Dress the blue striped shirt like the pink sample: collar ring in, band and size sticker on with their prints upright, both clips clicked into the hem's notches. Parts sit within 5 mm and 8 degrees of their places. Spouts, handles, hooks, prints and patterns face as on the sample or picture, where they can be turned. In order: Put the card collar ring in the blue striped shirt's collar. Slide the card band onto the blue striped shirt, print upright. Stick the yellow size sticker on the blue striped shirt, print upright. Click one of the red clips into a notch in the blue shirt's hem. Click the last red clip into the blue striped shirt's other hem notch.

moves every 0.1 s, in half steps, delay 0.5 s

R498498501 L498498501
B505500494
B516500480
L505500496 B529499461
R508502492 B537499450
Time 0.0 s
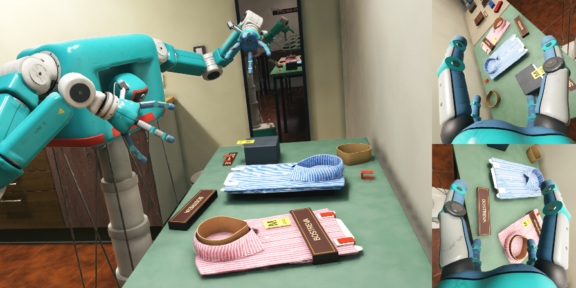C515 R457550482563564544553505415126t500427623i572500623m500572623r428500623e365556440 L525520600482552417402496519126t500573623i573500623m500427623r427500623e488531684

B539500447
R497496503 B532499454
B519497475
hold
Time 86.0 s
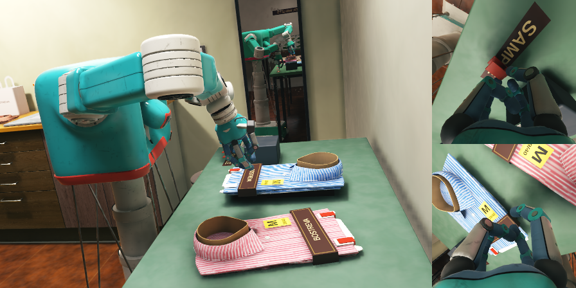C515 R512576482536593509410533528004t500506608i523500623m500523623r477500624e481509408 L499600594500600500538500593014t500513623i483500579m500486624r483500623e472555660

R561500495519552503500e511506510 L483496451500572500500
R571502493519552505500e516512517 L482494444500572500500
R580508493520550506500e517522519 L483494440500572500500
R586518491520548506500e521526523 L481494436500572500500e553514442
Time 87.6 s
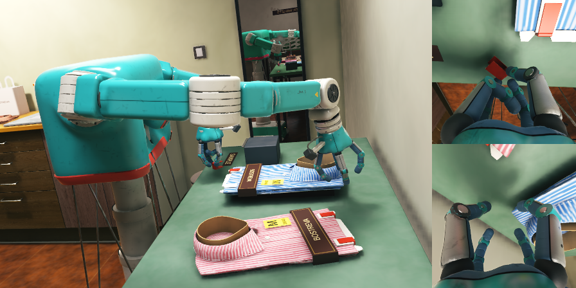C515 R568589477523596513510484598055t500466623i535500623m500534623r465500624e496527428 L484596547500600500554500416014t500513623i483500579m500486624r483500623e503552619

L494506426498534501500
L507516460500518500500
L506512484
hold
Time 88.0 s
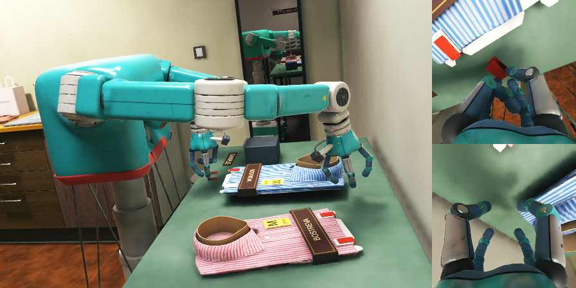C515 R570591477522597513514483598055t500466623i535500623m500534623r465500624e497529433 L480595519500600500500500400014t500513623i483500579m500486624r483500623e506547586

hold
hold
R505508507 L504496500
R509520511 L512498497
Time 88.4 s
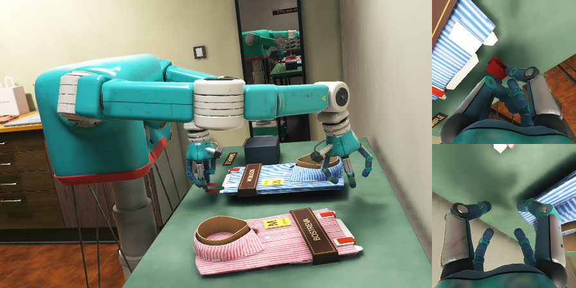C515 R570591477523597513514483598055t500466623i535500623m500534623r465500624e497529432 L480598508500600501483501401014t500513623i483500579m500486624r483500623e504546576

R510528513 L514498496497498499500
R507528512 L510498498
R503528507 L504498498
R498526501
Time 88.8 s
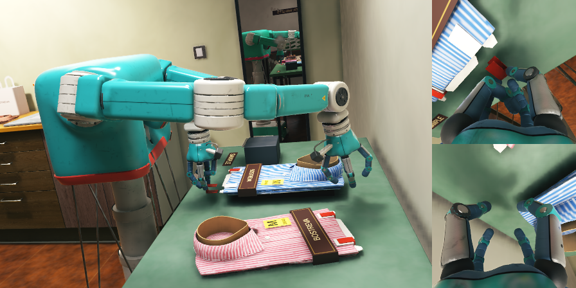C515 R571592477523596513514483598055t500466623i535500623m500534623r465500624e497530433 L480598508500600500483500401014t500513623i483500579m500486624r483500623e504546576

R492518501
R487508501
R486500502
R487498501
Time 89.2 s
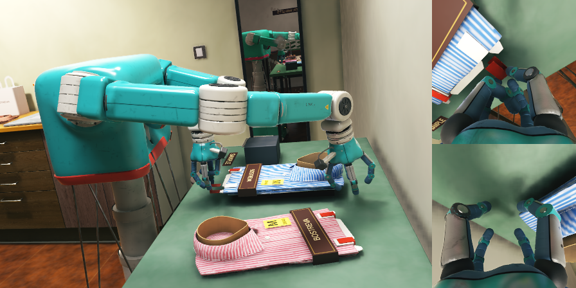C515 R573598480522597513514483598055t500466623i535500623m500534623r465500624e498533437 L483598508500600499484499401014t500513623i483500579m500486624r483500623e504546577

R492496501
R496496500
hold
hold
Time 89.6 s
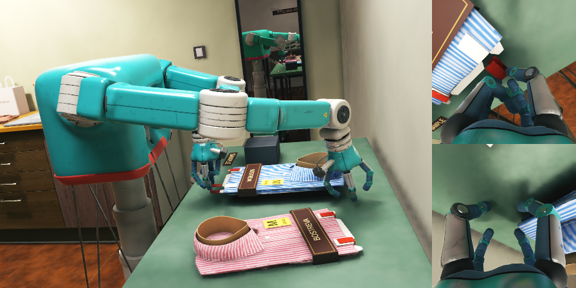C515 R571602480523597513514483598055t500466623i535500623m500534623r465500624e498535437 L483598507500600499484499401014t500513623i483500579m500486624r483500623e504546576

L500496500
L504496498
L508498499
L508498499
L508498499502500499500
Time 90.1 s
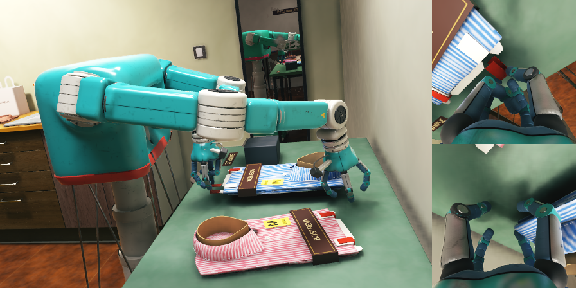C515 R570601480523597513514483598055t500466623i535500623m500534623r465500624e497535436 L483598507500600499484499401014t500513623i483500579m500486624r483500623e504546576

L510498498
L510498498
L510496498
L510496498
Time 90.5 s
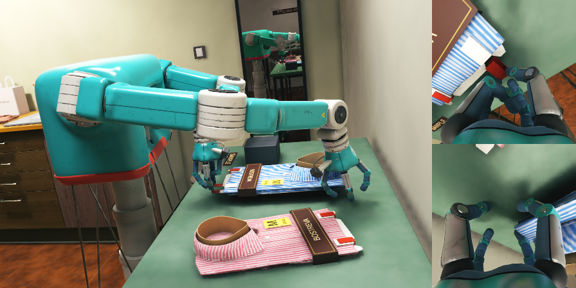C515 R570601480523597513514483598055t500466623i535500623m500534623r465500624e497535436 L484598507500600499484499401014t500513623i483500579m500486624r483500623e505545577

L508498499
L508498499
L510498498
L508496499
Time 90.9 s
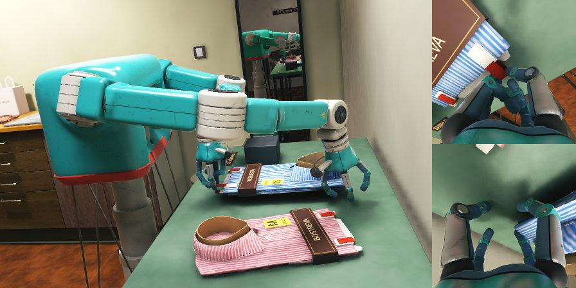C515 R570601480523597513514483598055t500466623i535500623m500534623r465500624e497535436 L487598507500600500484500401014t500513623i483500579m500486624r483500623e505545576

hold
hold
Lt500502500m500498500
Lt500509499m500494499
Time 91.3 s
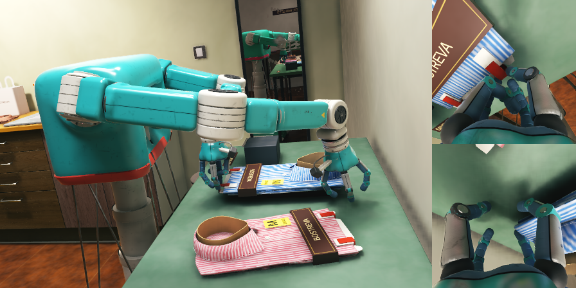C515 R570601480523597513514483598055t500466623i535500623m500534623r465500624e497535436 L489598506500600500484500401014t500513623i483500579m500486624r483500623e505544576

Lt500508498
Lt500508498m500494499
Lt500504500m500495500
Lt500501501m500497500
hold
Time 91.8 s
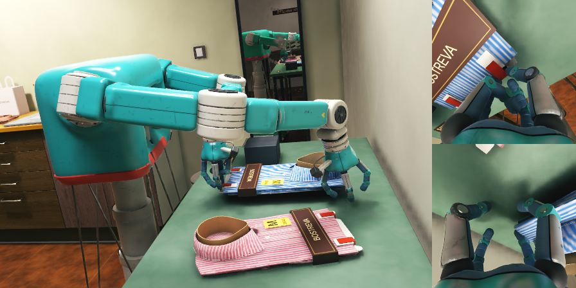C515 R570601480523597513514483598055t500466623i535500623m500534623r465500624e497535436 L490598506500600500484500401016t500514623i483500579m500485624r483500623e505544577

hold
hold
hold
L487498499
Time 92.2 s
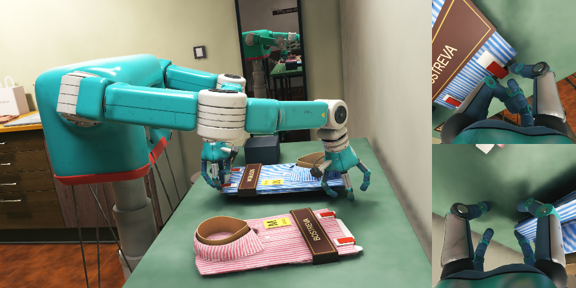C515 R570601480523597513514483598055t500466623i535500623m500534623r465500624e497535436 L490598506500600500484500401030t500523622i483500579m500480623r483500623e505544577

L474500496
L476504489
L483506481
L492506477
L500506480
R494496501 L506502489
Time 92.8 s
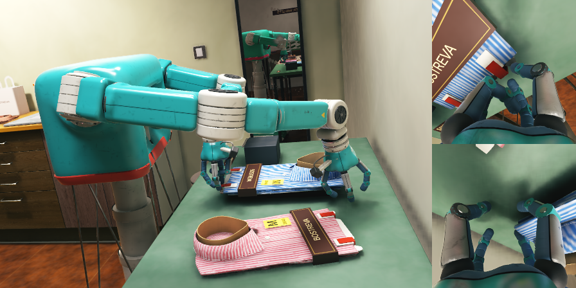C515 R570601480523597513514483598055t500466623i535500623m500534623r465500624e497535436 L489598506500600500484500401031t500522623i483500579m500478623r483500623e505544576

R490496502 L509498496
R488498503 L510498498
R486498504 L510498498
R486498504m500501500 L508496499
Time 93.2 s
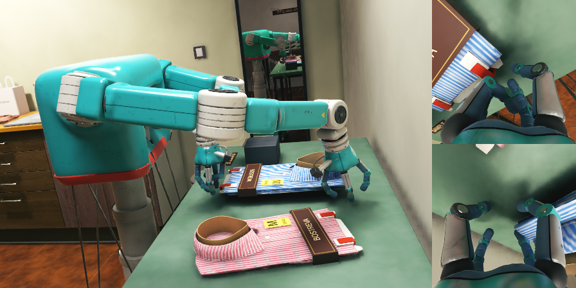C515 R570601480523597513514483598055t500466623i535500623m500534623r465500624e497535436 L486600502500600500484500401031t500522623i483500579m500478623r483500623e503545572

R486498504 L508496499
Lm500501500
R491498504 L508496499m500502500
Rm500502500 Lm500503501
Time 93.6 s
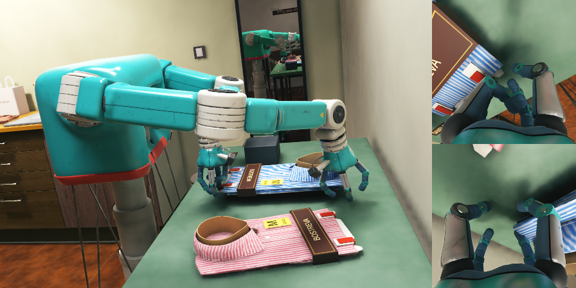C515 R569601480523596513514483598055t500466623i535500623m500534623r465500624e497535435 L488600501500600500484500401031t500522623i483500579m500478623r483500623e503545571

Lm500504500
L506498499m500504500
R495498504 L504498500m500504499
R499498503 L500498500
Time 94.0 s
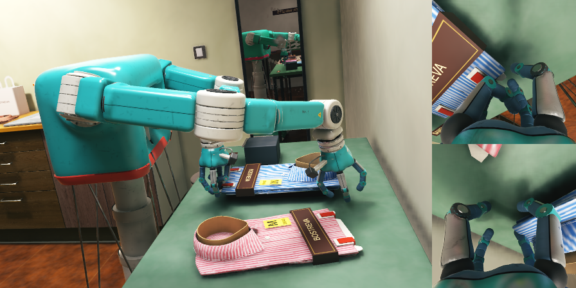C515 R568601480523596513515483597055t500466623i535500623m500534623r465500624e497535434 L489600500500600500484500401031t500522623i483500579m500478623r483500623e503545571

R503498501 L498498501m500503498
R504498500 L495498502m500501498
L488498503m500499498
L486498502m500497499
Rm500499500 L487498501m500497501
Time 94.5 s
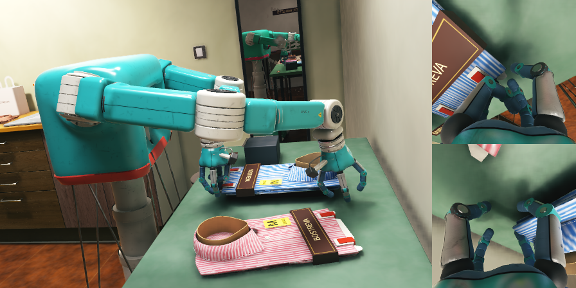C515 R568601480523597513515483597056t500466623i535500623m500535623r465500624e497535434 L489600500500600500484500401029t500522623i483500579m500480624r483500623e503544571

hold
hold
Lm500500501
R500494500t500504500i496500500m500496500r504500500 L498494501t500503500i510500521m500496500r491500500
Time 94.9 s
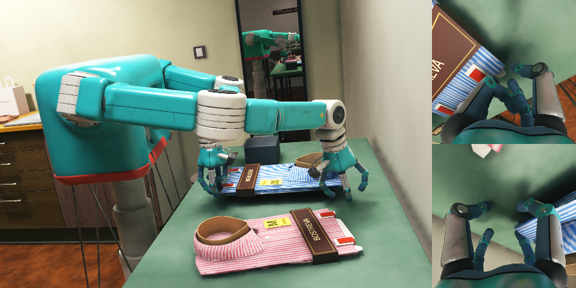C515 R569602480522597513514483598057t500466623i535500623m500536623r465500624e497535435 L487600501500600500484500401028t500522623i483500579m500481622r483500623e503545571

R502478499t500506499i491500498m500491498r510500498 L496480502t500508500i542500541m500491500r486500500e500500500
R504462500t500503500i497500500m500497500r503500500 L498464505497500497500i541500539
R504450498t500507498i490500497m500490497r511500497 L506458528484500489500i535500524
R501448497499500498500t500499501i502500501m500501501r498500501e500468491 L518456556473500479500i523500510
R476454491495502489500 L528464575470498476500
